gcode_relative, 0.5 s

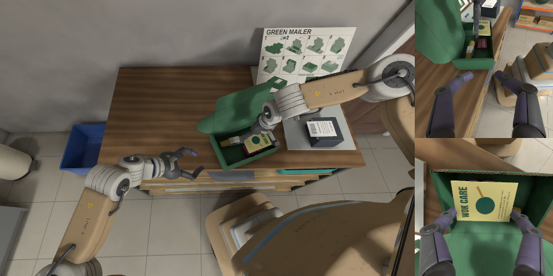R 420 -78 118, 10 0 -99, 2 100 0, 100, tips 0 -59 147, 0 57 147. L 394 187 179, 1 -79 -62, -100 -1 0, 40, tips 0 29 146, 0 -28 147. Base. Camera 193 235 810, 39 -17 -91, -39 -92 0

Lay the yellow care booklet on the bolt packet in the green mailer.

T1 G91 G1 X0.0 Y-0.4 Z-3.7 A0.0 B-0.1 C0.2 S85.0
T2 G91 G1 X-0.2 Y-0.1 Z0.1 A0.0 B0.0 C0.0 S40.6
